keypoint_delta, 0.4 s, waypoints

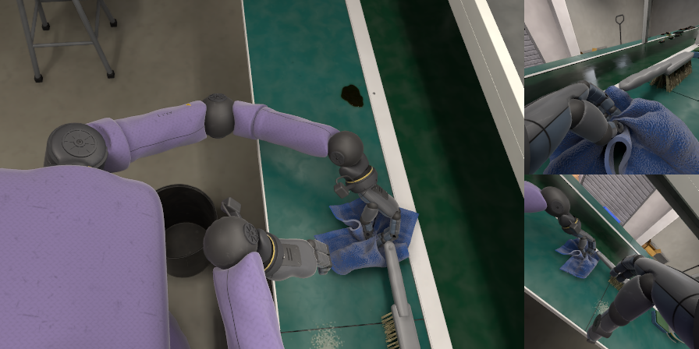R 71 823 288, 0 100 0, 99 0 13, 83, tips 17 -11 104, 26 92 107, 7 92 107. L 263 997 413, -8 83 -55, -97 6 23, 2, tips 19 -28 105, 26 -46 107, 7 -46 107. Camera 1767, 2 87 49, 100 -3 0

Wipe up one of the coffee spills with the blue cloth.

R500500500 L501501503502500500493501502t503467484i500523485m500514493
